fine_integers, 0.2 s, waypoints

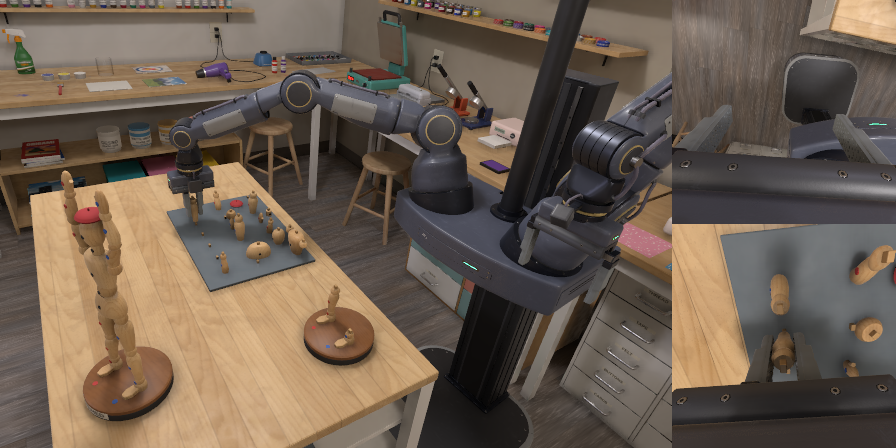R 542 -590 53, 0 0 -100, -99 10 0, 20. L 240 254 266, 0 0 -100, 0 -100 0, 110. Base. Camera 923 499 707, -54 -66 -52, -80 60 7
54203,-58967,5301,21046,-23295,-34,2002,24002,25388,26566,-31413,0,33,11000,0,0,0

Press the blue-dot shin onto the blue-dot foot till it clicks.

55237,-57207,8044,21057,-23286,-33,7,23994,25414,26562,-31422,0,15,11000,1,17,1
